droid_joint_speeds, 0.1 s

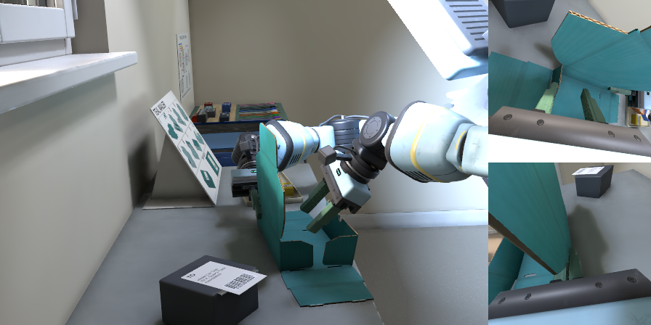R joints 117 32 -80 63 -42 67 -74, 653 -89 874, -4 87 -49, 100 5 0, 2. L joints 145 43 -101 116 -109 59 -88, 582 111 927, 59 -30 -75, 4 -91 40, 45. Torso joints 276. Base. Camera 788 1132 1282, -8 -97 -23, -99 9 -4

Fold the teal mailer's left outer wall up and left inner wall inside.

[-0.09, 0.03, 0.14, -0.06, 0.18, 0.05, -0.13, 1.00, 0.09, 0.84, 0.14, 0.38, 0.31, -0.14, -0.40, 0.59, -0.010, 0.000, 0.000, 0.00]
